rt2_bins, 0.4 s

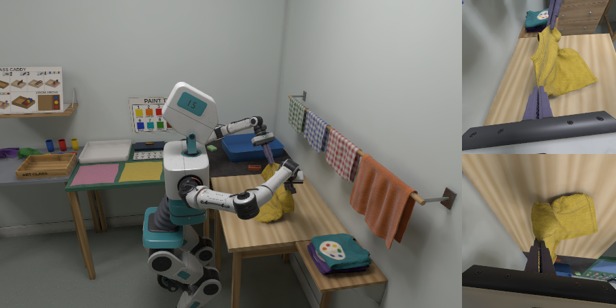R 536 -137 183, 25 59 -77, -95 29 -9, 4. L 536 136 183, 24 -60 -77, -96 -28 -9, 2. Base. Camera -12 -1416 1024, 17 88 -44, 98 -18 2

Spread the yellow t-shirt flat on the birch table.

0 146 128 111 124 127 128 255 146 128 112 132 127 128 255 128 128 128
